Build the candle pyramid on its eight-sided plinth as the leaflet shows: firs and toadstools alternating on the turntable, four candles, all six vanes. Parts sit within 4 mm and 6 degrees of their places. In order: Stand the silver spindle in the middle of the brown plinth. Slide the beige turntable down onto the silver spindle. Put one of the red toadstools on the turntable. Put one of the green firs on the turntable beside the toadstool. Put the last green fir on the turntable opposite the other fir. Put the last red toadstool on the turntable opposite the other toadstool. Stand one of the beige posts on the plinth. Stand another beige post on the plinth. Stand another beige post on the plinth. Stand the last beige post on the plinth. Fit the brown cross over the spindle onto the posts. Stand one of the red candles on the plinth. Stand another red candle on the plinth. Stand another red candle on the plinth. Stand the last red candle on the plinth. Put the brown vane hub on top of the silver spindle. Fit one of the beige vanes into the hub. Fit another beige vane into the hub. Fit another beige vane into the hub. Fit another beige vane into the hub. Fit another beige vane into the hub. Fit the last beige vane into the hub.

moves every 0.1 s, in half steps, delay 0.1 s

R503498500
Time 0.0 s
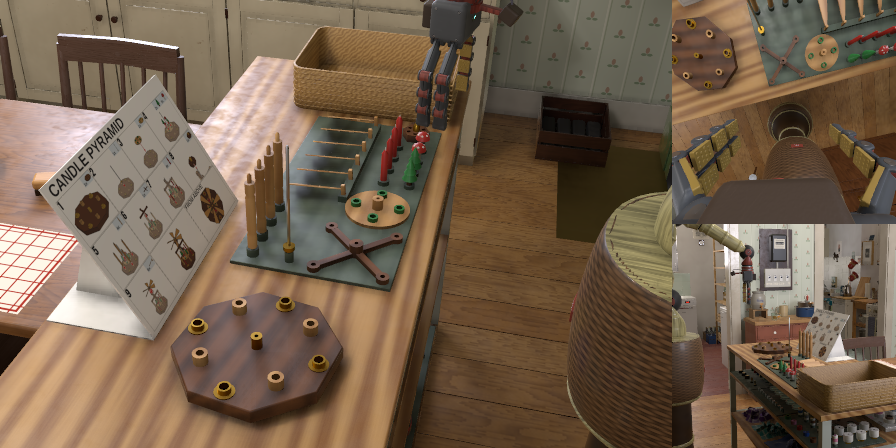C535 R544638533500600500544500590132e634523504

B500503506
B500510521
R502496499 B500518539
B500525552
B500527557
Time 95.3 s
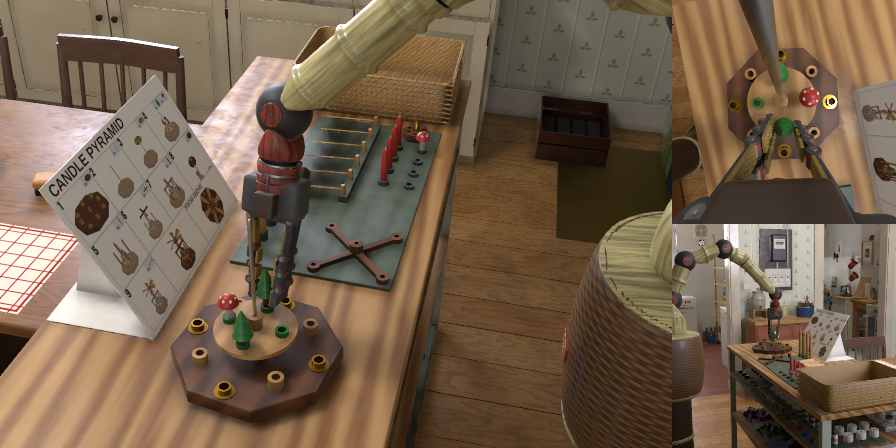C535 R475696494489596475408500538029e563563498

R503500500
R503502500
R503504500
R504506502
R503510500
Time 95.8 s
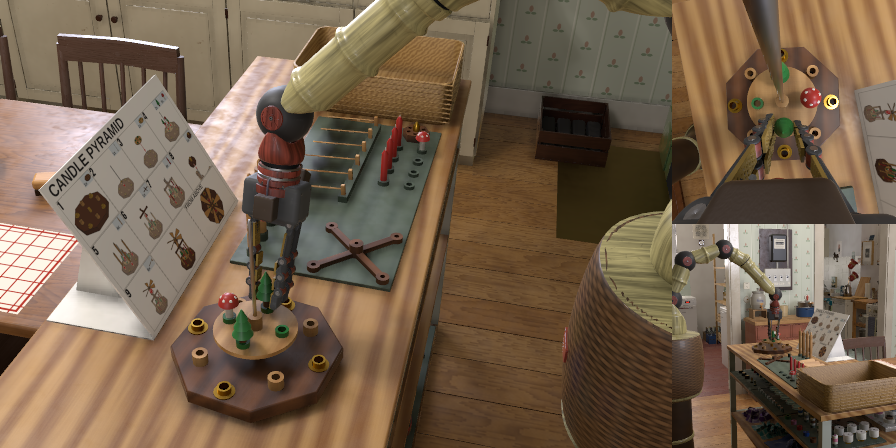C535 R475697494489596475408500538029e563564498

hold
hold
R503504498
R503502500
hold
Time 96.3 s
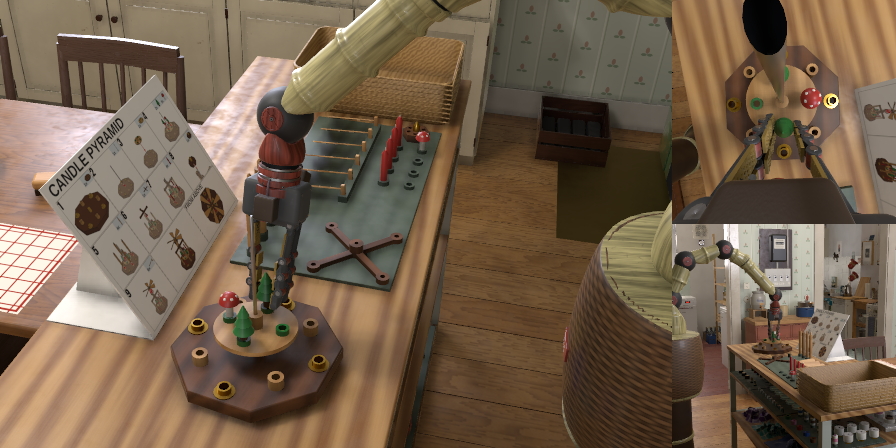C535 R475697494489596475408499538029e563564498

R504502502
hold
hold
hold
hold
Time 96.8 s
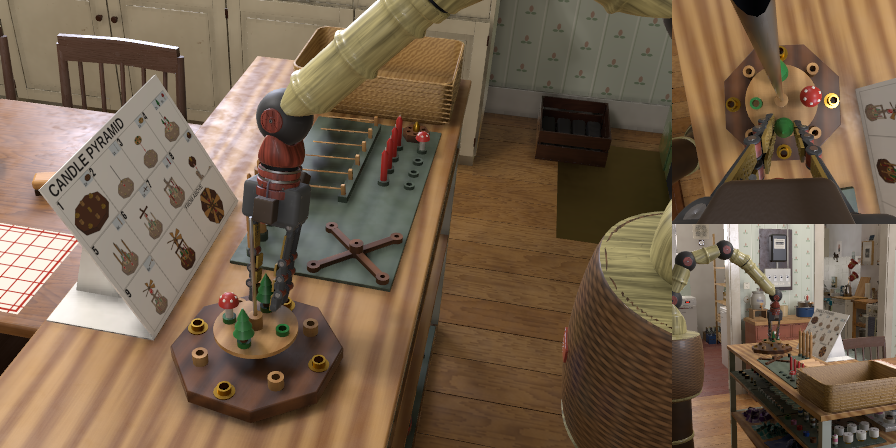C535 R475698494489596475408500538029e562564498

hold
hold
hold
R503498500
hold
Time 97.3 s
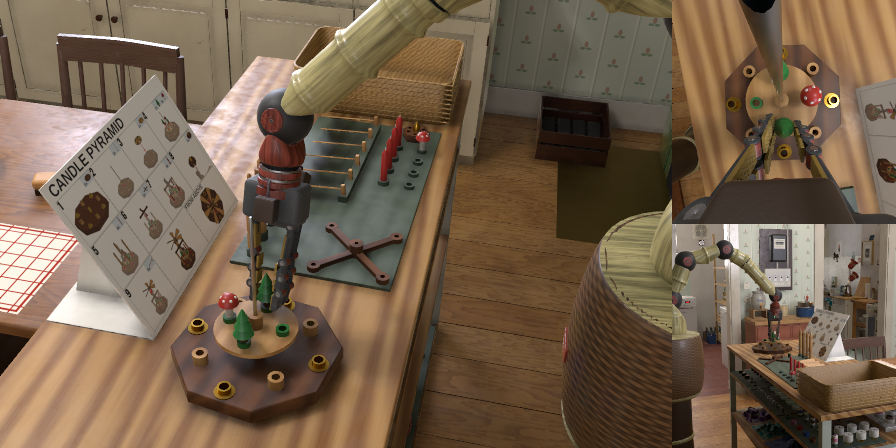C535 R475698494489596475408500538029e563564498

hold
hold
hold
hold
hold
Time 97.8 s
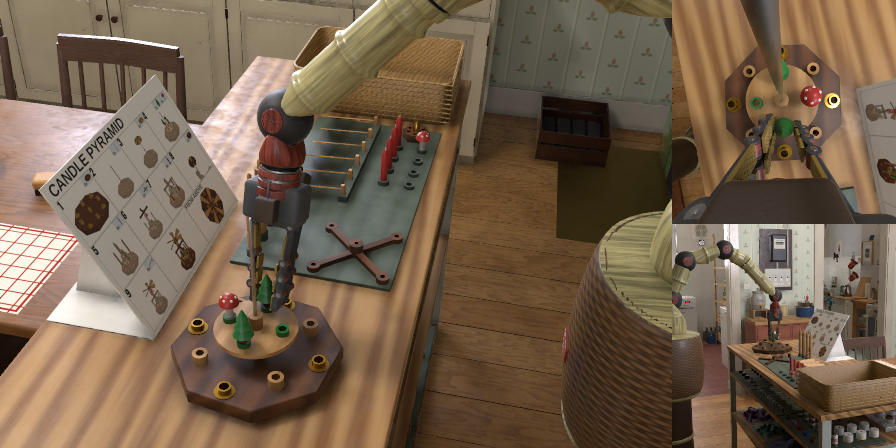C535 R475698494489596475408500538029e563564498

hold
hold
hold
hold
hold
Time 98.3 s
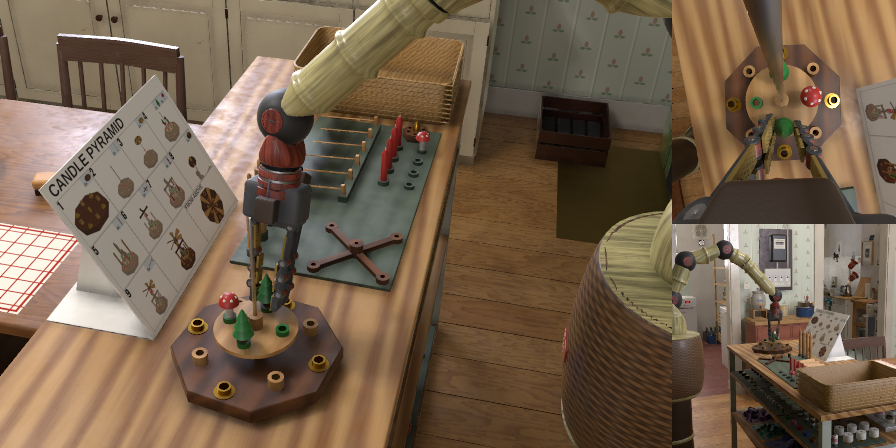C535 R475698494489596475408500538029e563564498

hold
hold
hold
hold
hold
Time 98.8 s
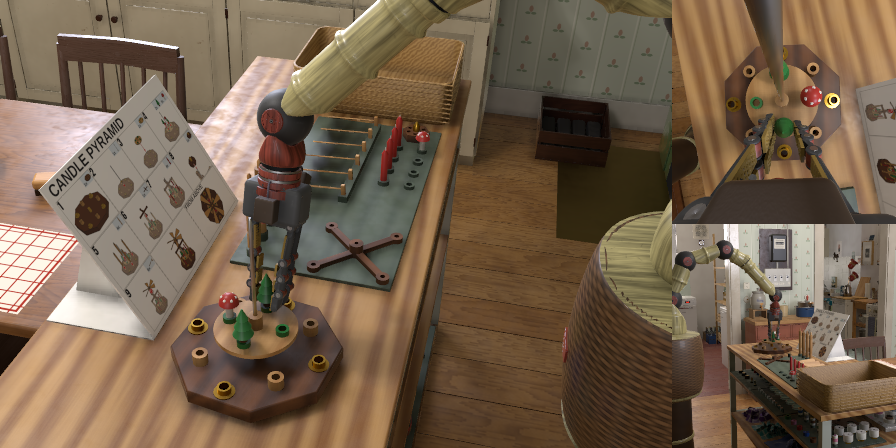C535 R475698494489596475408500538029e563564498

hold
hold
hold
hold
hold
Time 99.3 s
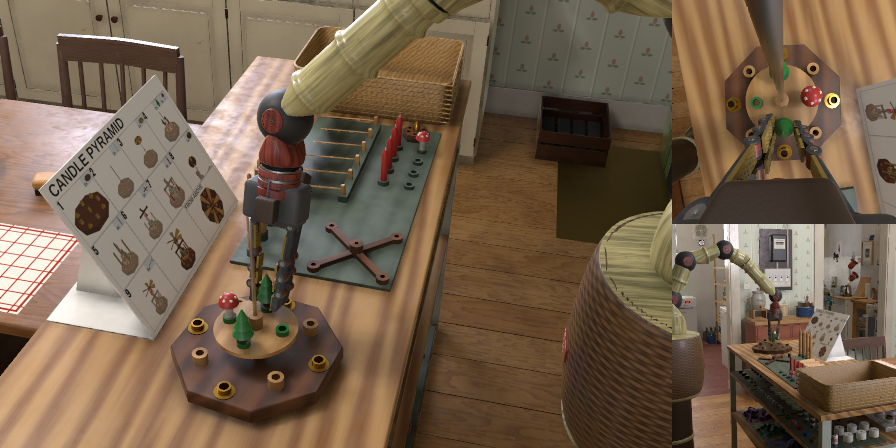C535 R475698494489596475408500538029e563564498

hold
hold
hold
hold
R504498499497500500500
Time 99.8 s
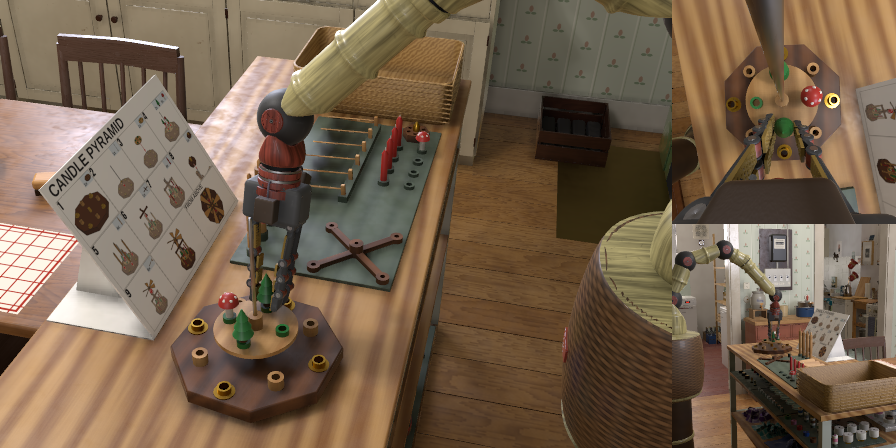C535 R475698494489596475408500538029e563564498

R506500498497500500514
hold
R503498500
hold
hold
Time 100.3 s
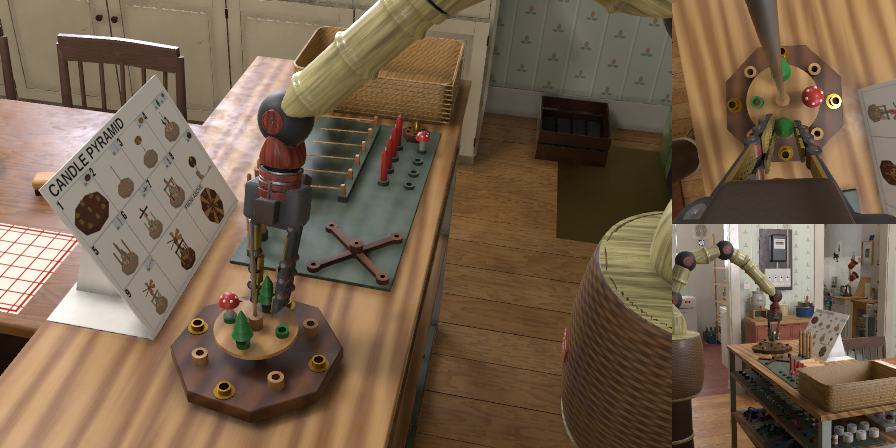C535 R475699494489596474408500538031e562565498

hold
hold
hold
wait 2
R503486500
R503472500
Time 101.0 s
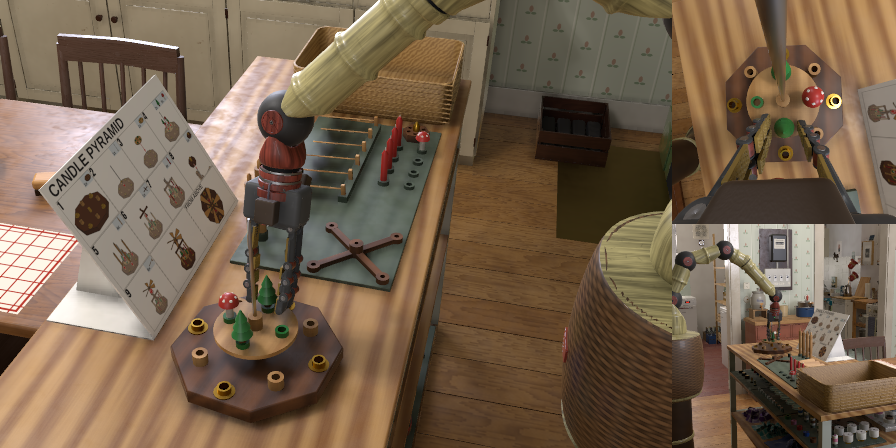C535 R475699494490596474408500538043e562565498

R504448502
R504430502
R506420508498502501500
R511426519
R524440544499502498500
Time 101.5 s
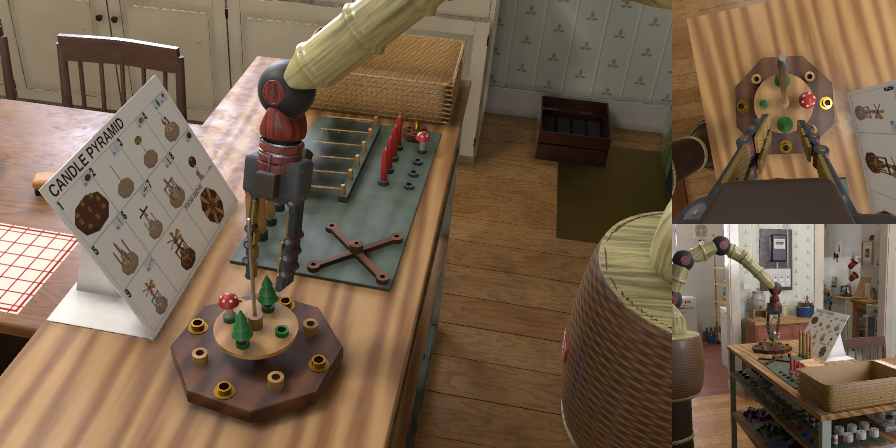C535 R476688494489596474408500538043e568557498

R537458572499504498500
R549478595500508500500
R558490608500508500500
R562500613502508499500
R563508615502508499500
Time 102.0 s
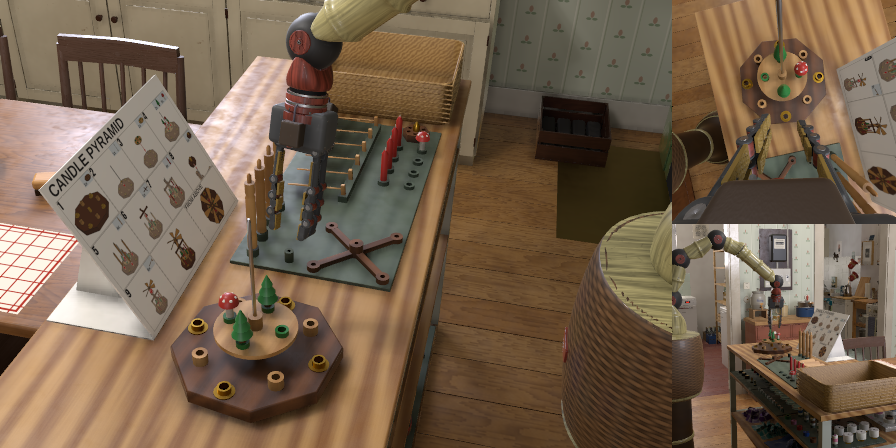C535 R484676511487596474410500543043e577551505

R560510615502508499500
R562510613502508499500
R562510613502510499500
R562510613502510499500
R562510613502508499500
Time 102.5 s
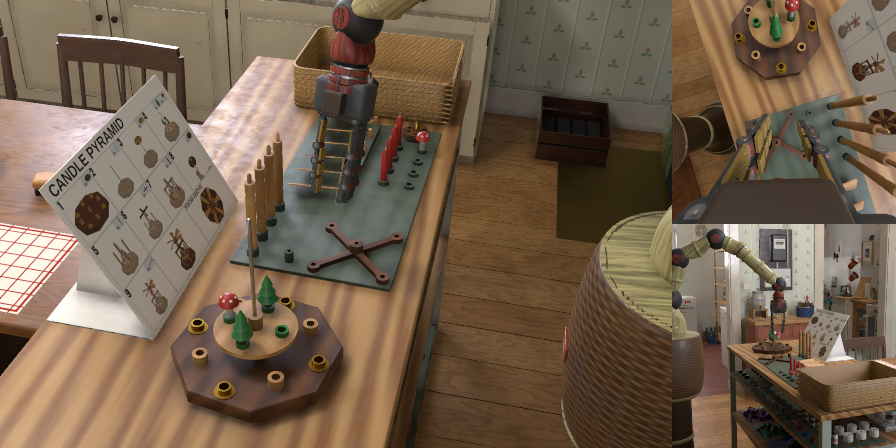C535 R501679545485596475414500550043e584551518

R562510613502508499500
R560512615502508499500
R559510613502510499500
R559510613502510499500
R560508612502508499500
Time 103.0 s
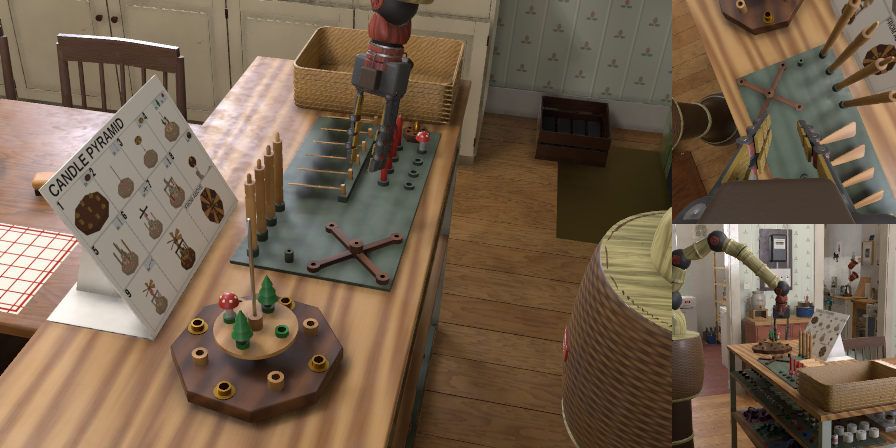C535 R515682573484596475417501556043e589555533

R560510612503508500500
R559510610503508500500
R559510610503510498500
R559508610503510498500
R559510610502508499500
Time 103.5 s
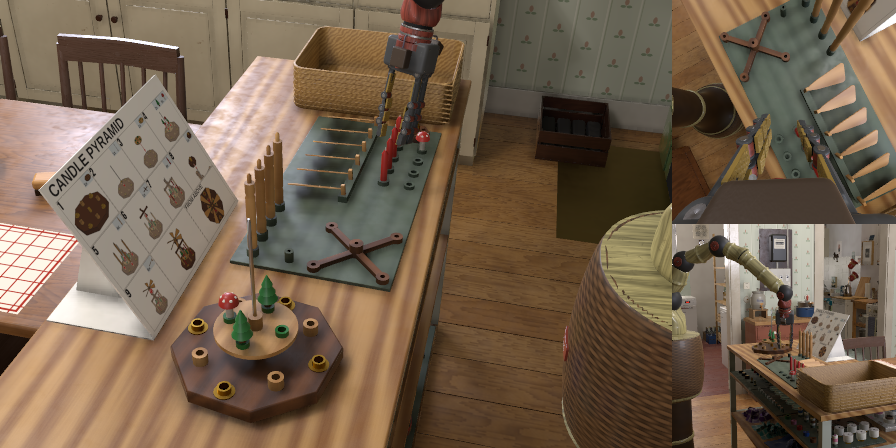C535 R532686607482596477423501564043e595563550

R558510611503508500500
R558518608503508500500
R556524602503508500500
R547536587502508499500
R535542566502506499500
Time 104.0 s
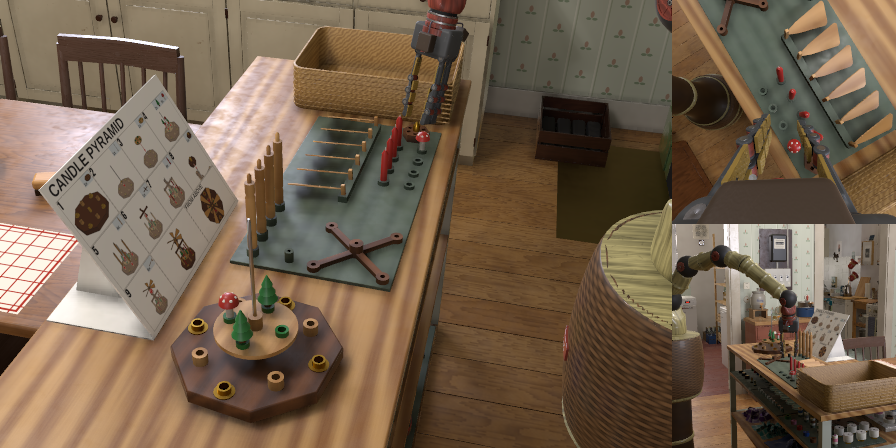C535 R547691637481596479428501569043e601576567

R520542538
R509532516503502500500
R503518500
R500508497
R500500497
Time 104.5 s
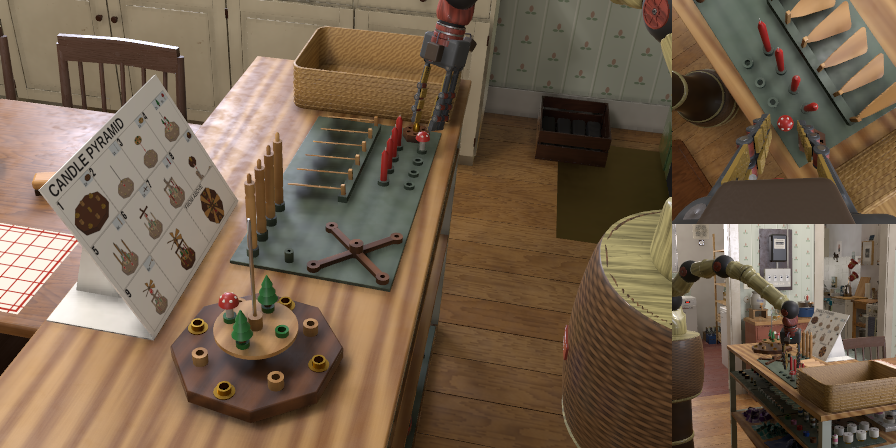C535 R553701648481596479430501571043e602587574

hold
hold
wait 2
R501494494
R501494492
R500494493
